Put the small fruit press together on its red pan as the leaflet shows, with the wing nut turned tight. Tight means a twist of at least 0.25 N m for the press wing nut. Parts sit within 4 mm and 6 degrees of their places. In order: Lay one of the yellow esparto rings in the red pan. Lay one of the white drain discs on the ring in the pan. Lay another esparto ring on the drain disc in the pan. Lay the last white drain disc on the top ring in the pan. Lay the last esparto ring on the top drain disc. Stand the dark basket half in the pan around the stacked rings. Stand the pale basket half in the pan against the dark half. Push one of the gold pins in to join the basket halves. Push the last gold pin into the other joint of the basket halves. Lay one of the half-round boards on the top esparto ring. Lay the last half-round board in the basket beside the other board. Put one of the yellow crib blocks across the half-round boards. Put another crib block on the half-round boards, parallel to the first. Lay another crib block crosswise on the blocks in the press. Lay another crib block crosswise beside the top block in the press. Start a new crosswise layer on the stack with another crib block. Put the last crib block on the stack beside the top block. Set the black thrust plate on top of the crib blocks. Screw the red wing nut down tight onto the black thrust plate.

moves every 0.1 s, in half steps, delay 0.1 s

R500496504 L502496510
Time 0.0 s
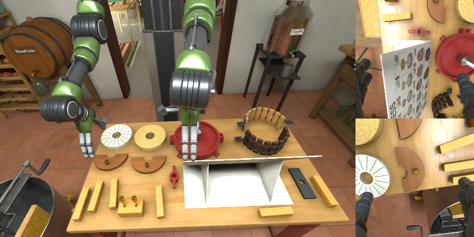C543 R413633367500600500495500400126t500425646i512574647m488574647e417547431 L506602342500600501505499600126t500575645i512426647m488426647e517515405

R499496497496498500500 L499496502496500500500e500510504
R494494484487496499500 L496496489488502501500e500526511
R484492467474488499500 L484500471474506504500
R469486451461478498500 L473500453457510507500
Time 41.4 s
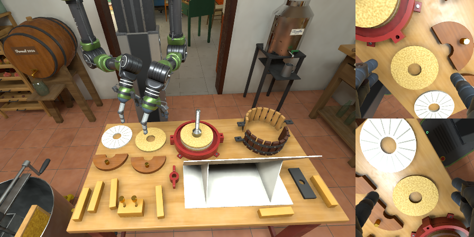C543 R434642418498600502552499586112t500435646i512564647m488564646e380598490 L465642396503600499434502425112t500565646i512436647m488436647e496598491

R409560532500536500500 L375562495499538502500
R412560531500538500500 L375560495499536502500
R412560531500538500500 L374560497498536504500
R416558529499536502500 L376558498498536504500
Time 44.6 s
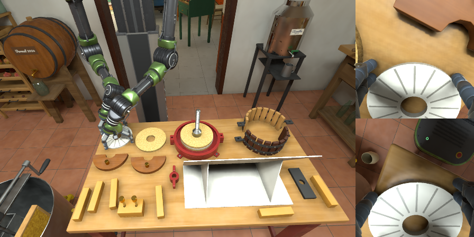C543 R404675425500600501585499553115t500433645i512564647m488566646e374596503 L418675397501600499407501463115t500567645i512436647m488434646e482596471

R502480501471498486500t500504501 L502480501528500515500t500497501i500501500
R501472503466498483500t500504501i500501500m500492502 L501472503532500517500m500507502
R501464503468498484500m500492502 L501464503530500516500t500496501i500499500
R506450501477498487500t500505502m500491502 L507452504523498513500m500508501
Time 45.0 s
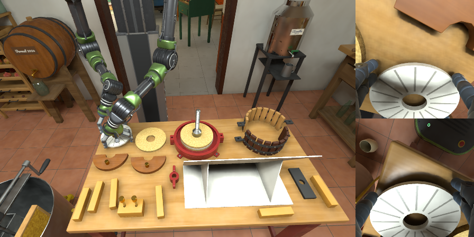C543 R404671425509598484584501554114t500433645i512563647m488566646e367593512 L418671397492598516407498463114t500567645i512437647m488434647e482594466

R514440496486496492500 L517444502515496506500t500496501
R527440492493490496500m500491502 L535444503508490502500
R541446488496484498500t500504501m500494502 L553448504502484501500t500495501m500508502
R553452486498480499500t500506501i500497500m500494501 L567454507502480501500m500509502
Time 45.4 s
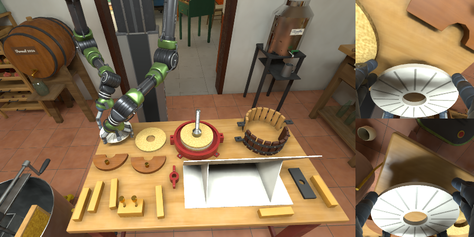C543 R407662424513597479581502558114t500434646i512564647m488566646e364592514 L423662396488597521409498458114t500566645i512436647m488435646e485595468

R559454484500478500500t500509502i500495501m500492502 L574458507500478500500
R562456484498476499500t500511502i500493501m500490502 L578460507503478499500
R563458482498476499500t500509502i500496501m500491502 L578462507500476500500t500495501m500510502
R563458482498476499500t500506501i500499500m500492501 L578460507502476501500
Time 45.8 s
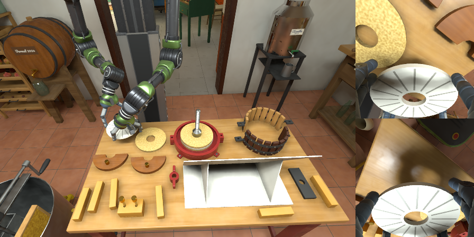C543 R417655422515597481573502568110t500435646i512558648m488567646e365593509 L437654396485597519416498446113t500566645i512436647m488434646e490597476

R563458482500476500500t500504501i500502500m500493502 L576460508502476501500m500511502
R563458482500476500500t500502501i500503500m500494502 L576460508503476499500
R563458482499476497500t500501500i500504499m500495501 L576460508501476498500m500512502
R563458482499474497500m500495501 L576462508501476498500
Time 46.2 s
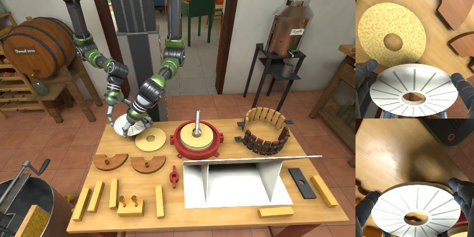C543 R427648419517597483562502578112t500434646i512560648m488567646e368595503 L451648397482597517425498434113t500566645i512436647m488434646e494598483

R565458481499474497500t500506501i500499500m500491502 L576460508500476500500t500495502m500512503
R565458481498476499500m500492502 L575460509500476500500m500512503
R565456481498476499500t500505501i500499500m500494501 L575460509500476500500m500513503
R565456481498476499500t500504501i500501500m500495501 L572462510503476499500
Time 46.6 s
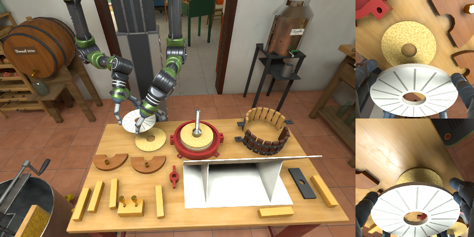C543 R438641415520597486550502587112t500434645i512560648m488567646e373597497 L465641397479597514435497424113t500566646i512436647m488435646e495598488

R565456481501476498500t500502501i500502500m500495501 L573460508503476499500t500494501
R565458481501476498500i500502500 L573460508503476499500
R566458479499474497500t500502501i500502500m500496502 L572460510500476500500m500514502
R565458481498474499500t500504501i500499500m500494502 L570460509500476500500
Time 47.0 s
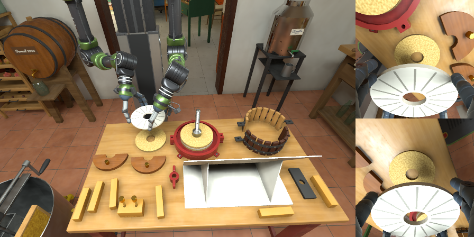C543 R449634412522597490537502593114t500433645i512562648m488567646e380598490 L478634398477597511447498415113t500566645i512436647m488435646e495598491

R567458482498476499500t500507501i500497500m500492502 L569460511500476500500
R567456482498476499500t500510502i500495501m500490502 L569460511501476498500
R568458480499476497500t500510502i500496501m500490502 L569460511501476498500t500493501
R568456480501474498500t500507502i500498501m500492502 L568460510502476501500m500514502
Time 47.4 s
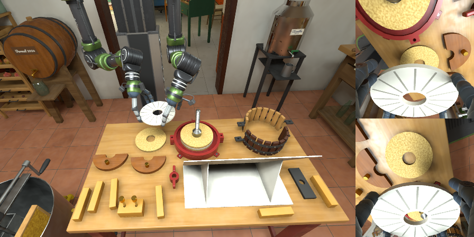C543 R460627409523597492523502597110t500435646i512558648m488567646e388598483 L491627399476597508460497408113t500566645i512436647m488435646e495598492

R568458480501474498500t500505501i500501499m500493501 L568460510502476501500m500515502
R570458481498476499500t500503501i500503499 L566460509500476500500
R570458481498476499500m500493501 L566460509500474500500m500515503
R571460482499476497500t500502501i500503500m500494502 L566462509500474500500t500493502
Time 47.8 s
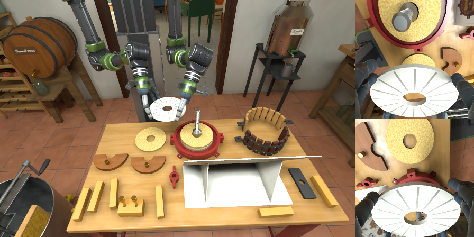C543 R472621405524597496508502600112t500434646i512560648m488567646e397597476 L504621400475597504474497403113t500566645i512436647m488435646e495598490

R571466482501474498500 L568468510502474501500m500515503
R572476481501474498500 L568478510501476498500m500516503
R575486480499474497500t500507501i500498500m500492501 L570488509501474498500
R578492479499474497500t500511502i500495501m500490502 L570494509500474500500t500493502
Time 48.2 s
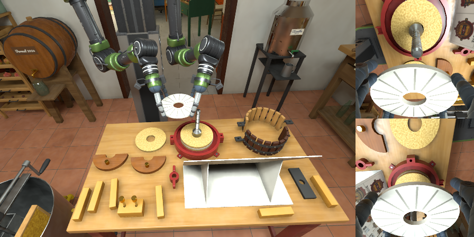C543 R485617401524597500493502600113t500434646i512561648m488566646e407594469 L517617401475597501489498401113t500566645i512436647m488435646e497598488

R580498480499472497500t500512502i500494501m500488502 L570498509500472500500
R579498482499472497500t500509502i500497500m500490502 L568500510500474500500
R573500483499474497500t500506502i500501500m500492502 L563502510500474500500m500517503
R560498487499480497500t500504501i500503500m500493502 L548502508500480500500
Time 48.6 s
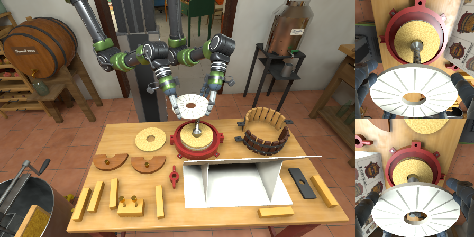C543 R498617397524597504477502597110t500435646i512557648m488566646e415590462 L530617402475597497505498400113t500565646i512436647m488435646e498598486

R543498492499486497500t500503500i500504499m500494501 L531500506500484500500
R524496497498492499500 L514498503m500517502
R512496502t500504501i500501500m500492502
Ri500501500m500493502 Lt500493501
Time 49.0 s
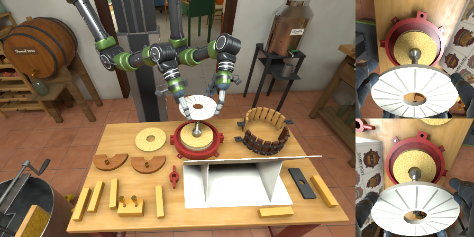C543 R504617396524597505471502596109t500436645i512561648m488563647e419588460 L535617402475597495512498401103t500561647i512436647m488446648e499598486

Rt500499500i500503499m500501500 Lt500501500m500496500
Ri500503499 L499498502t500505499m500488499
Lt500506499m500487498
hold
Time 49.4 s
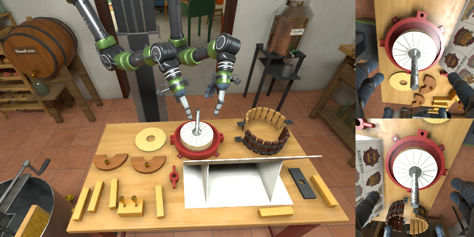C543 R504617396524597505471502596111t500436646i512563647m488563647e419588460 L535617402475597495512498401108t500563646i512436647m488440648e499598486

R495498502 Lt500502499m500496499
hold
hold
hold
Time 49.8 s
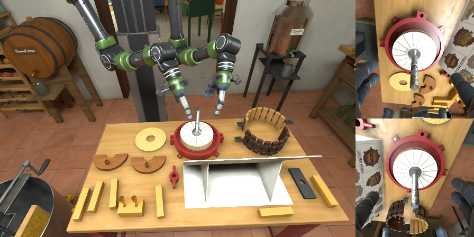C543 R504617396524597505471502596111t500435646i512563647m488564647e419588460 L535617402475597495512498401112t500565645i512436647m488437647e499598486

hold
R497512501501498503500 L499510502500500496500
R495530502500498509500 L499528502503500490500
R493558501497500514500 L501556503504500484500
R490580501495500522500 L503578504505500478500
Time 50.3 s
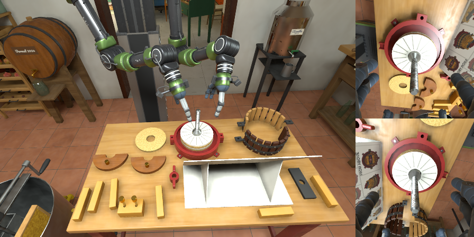C543 R503622396520598505470501595111t500435646i512563647m488564647e420588460 L535622402480598496512499401112t500565645i512436647m488437647e497598487

R488596500494500527500 L504596505506500473500
R487602499493500528500 L504602505505500471500
R488602500494500524500 L504602505504500472500
R488598500494500519500 L504598505504500477500
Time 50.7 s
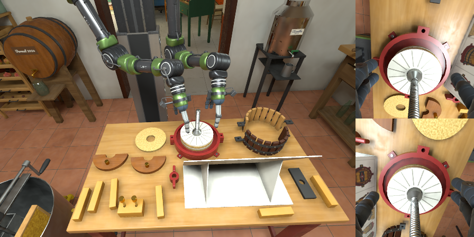C543 R501640395503600502470499595111t500435646i512563647m488564647e423587460 L537640403496600500512501401112t500565645i512436647m488437647e493598493

R492590502495500513500 L501590503
R494582503 L499584502499500493500
R498568504 L499570502
R499556502 L499556502
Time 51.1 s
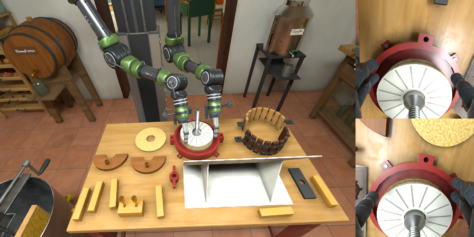C543 R500655395497600500470499595111t500435646i512563647m488564647e425585459 L537656403502600501512501401112t500565645i512436647m488437647e492598496

R499536502 L496536503
R501520503 L495520502
R507508504 L489506499
R511502504 L485500498
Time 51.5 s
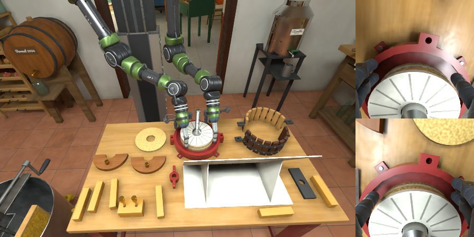C543 R501661395497600500470499595111t500435646i512563647m488564647e427584459 L537661403502600501512500401112t500565645i512436647m488437647e492598496

R513498505500500500500 L482498499
R514496503 L482498499
R511496504 L485496498
R509492505 L489492499
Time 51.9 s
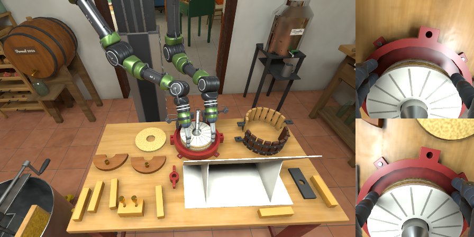C543 R503661396497600500470499595113t500434645i512563647m488565647e429583458 L534661402502600501512500401113t500566645i512436647m488435646e492598497

R507482504 L493482501
R504470505m500498500 L493472501
R503460504 L495462502t500499501m500504501
R503454504m500496501 L495458502t500498501m500505501
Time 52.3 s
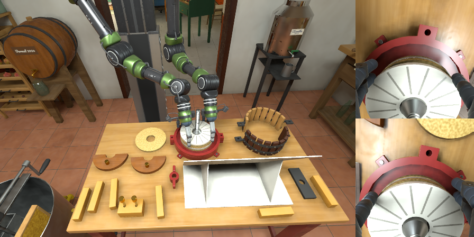C543 R503657396497600500470499595115t500434645i512563647m488567646e428584458 L534657402502600500511500401115t500566645i512436647m488433646e492598497

R503460504t500502501m500495501 L496462503
R503470504 L496470503m500506501
R501482503t500503501m500494501 Lt500497500m500507501
hold
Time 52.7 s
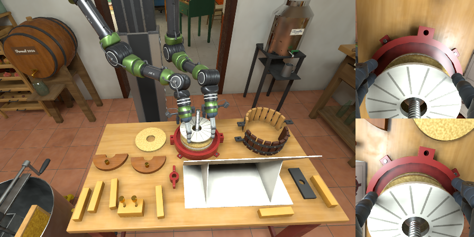C543 R503652396497600500470499595114t500433645i512563647m488566646e427584459 L534652402502600500512500401114t500566645i512436647m488434646e492598497

Rt500504501 Lm500507502
Rm500494502 L495496502m500507502
Rm500493502 Lt500496501m500508502
Rt500504501 L495498502
R504502502t500505501 L496506500m500509502
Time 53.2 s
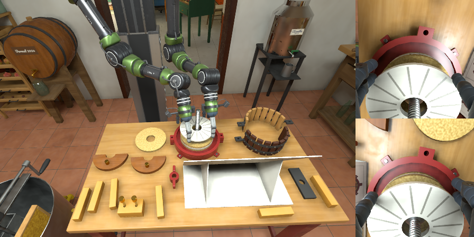C543 R503652396497600500470499595114t500434645i512563647m488566646e427584459 L534651402502600501512500401114t500566645i512436647m488434646e492598497

R504512502m500492502 L497514501t500496502
R505526503 L497526501t500495502
R505534503m500491502 L497536501m500510502
R504536502 L497538501
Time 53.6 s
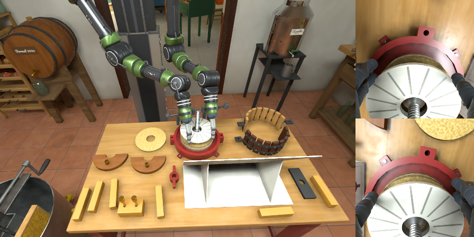C543 R503656396496600500470499595114t500434645i512563647m488566646e428583458 L534656402502600501511500401114t500566646i512436647m488434646e492598497

R501530503t500500501i500505500m500495502 L500532500t500500502i500495500m500505503
R493518501t500498501i500507500m500497502 L507520504t500502501i500494500m500504503
R483508498t500497501i500505500m500498502 L515510506t500503501m500503503
R475502495m500500502 L521502507m500502502
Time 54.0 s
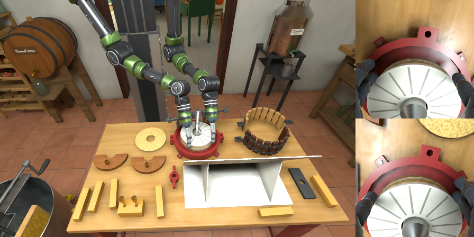C543 R503660395497600500470499595119t500432646i512570647m488564648e428583458 L536660402502600501512500401118t500569647i512430647m488436648e492598496

R474500497t500498500m500503500 L522498505t500502499m500497499
R480492498m500505499 L516490504m500495498
R488478500t500499499m500504498 L508478502m500495498
R495448502 L501450503
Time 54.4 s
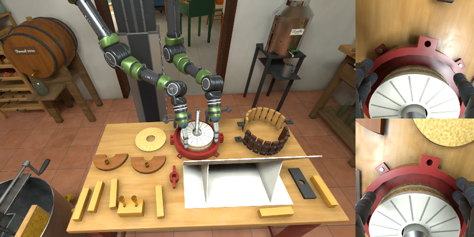C543 R499659395497600500470499595123t500430646i512570647m488568647e425585459 L539659403502600501512500401122t500570646i512430647m488432647e492598495

R494420503500502500500 L495420502t500501500m500498499
R485392506500504500500 L484392500501504498500
R472380510500508500500t500504500i500496500m500496500 L473378499501508498500t500496500i500504500m500503500
R458376514500510500500t500505500i500495500m500495500 L458376497500512500500i500505500m500505500
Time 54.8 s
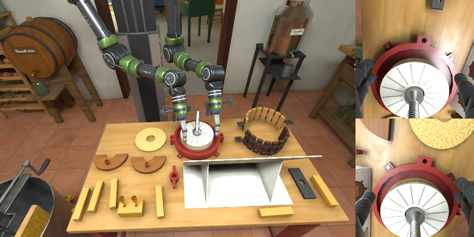C543 R497642395498600500472500596121t500430645i512569647m488569647e422587461 L537643403503600501510500400122t500570646i512431647m488431647e492598495

R448380515502514501500t500505500m500495500 L447378496502514501500t500496500i500505500
R439388519502516501500t500504501m500498501 L439386494502516501500t500498500m500502500
R434400521501520503500t500509502i500493501m500493501 L432398495502520501500t500490502i500507502m500507502
R420428525501524503500t500499500i500499500m500500499 L417428493500524500500t500498500i500502500m500502500
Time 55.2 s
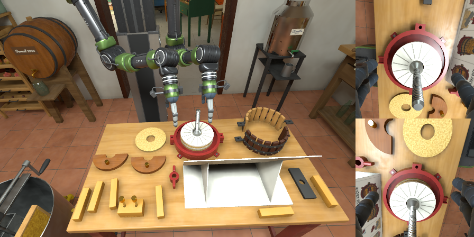C543 R488622398498600500481500598109t500437646i512564647m488563647e417590463 L527622402503600500500500400110t500564646i512437647m488437647e494598493

R412462527501526503500t500498499m500501499 L405462491500526500500t500493501i500506501m500506501
R405508527502528501500 L400508491501526503500t500504499i500497499m500497499
R409544528502526501500 L402544492501526503500
R414576523501526503500t500499500 L408576493501526503500
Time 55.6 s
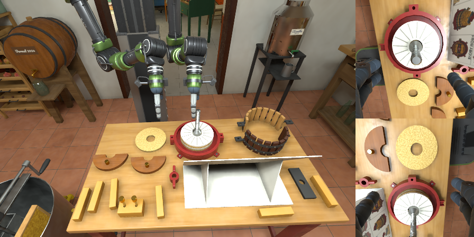C543 R472621403498600501498499600111t500436646i512563647m488563646e408594469 L510621400503600500484501401108t500563646i512438647m488438647e494598494

R421592523499524502500 L414592494500524500500
R424602522499522502500 L419602494499522502500
R426604523500522500500 L421604495499522502500
R427604521500522500500 L421606495499522502500
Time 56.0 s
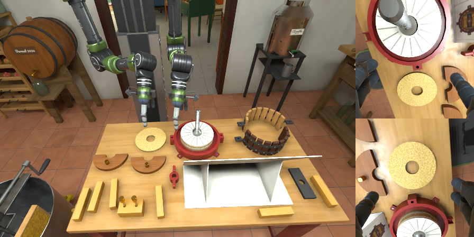C543 R458638406497600501512499599112t500435646i512564647m488564646e396597477 L495638398503600501470501405111t500565646i512436647m488436647e495598499

R427604521500522500500 L419604494497522501500
R428602522500520500500 L421602495497520501500
R434594521500520500500 L425596495497520501500
R447574517498516499500 L441576495499516502500
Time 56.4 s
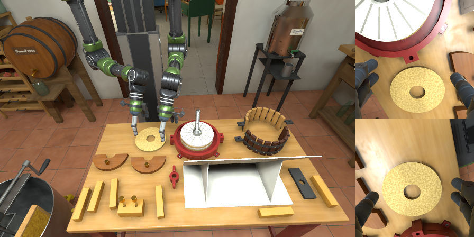C543 R446656410498600502525499597112t500435646i512564647m488564646e387598484 L481656397503600500457501410111t500565646i512436647m488436647e497598499

R464552512498512499500 L458554497499512502500
R480528507 L478528499
hold
hold
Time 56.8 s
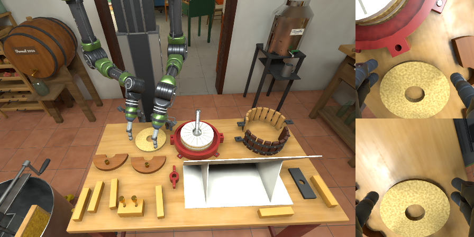C543 R441663411498600501530499595112t500435646i512564647m488564646e385598486 L476663396503600500453501412111t500565646i512436647m488436647e497598497

hold
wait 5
R502508501 L499508502
R502518501 L499520502
R501536503 L499536502
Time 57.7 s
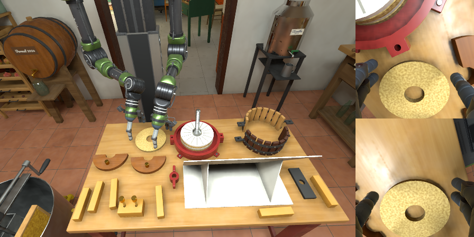C543 R441664411498600501530499595112t500435646i512564647m488564646e385598486 L476664397502600500453501412111t500565646i512436647m488436647e497598497

R501548503 L499548502
R499552502 L499550502
R499546502500500500500 L499544502
R502530501 L498530504
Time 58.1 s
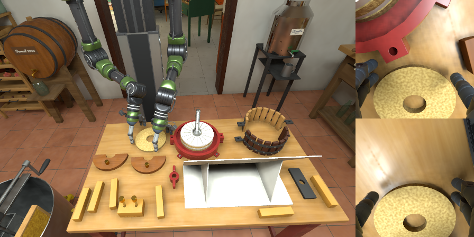C543 R441672411498600502530499595112t500435646i512564647m488564646e386598485 L476673397502600500453501412111t500565646i512436647m488436647e496598495

R504516500 L495516504
R510506499 L490506506
R514502496 L486502508
R515502494 L484502509
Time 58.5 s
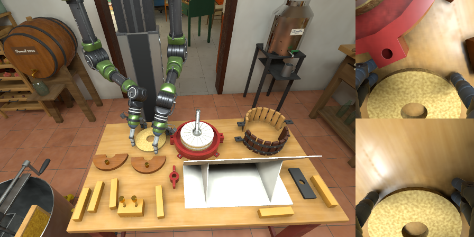C543 R442675411498600501530499595113t500434646i512564647m488564646e388598483 L475675397503600499453501412112t500565646i512436647m488435647e496598495

R515502494t500501500 L484502509
R511498497m500499501 L489498508t500500499
R508492498500500500500 L492492507m500503500
R505476498 L494476506
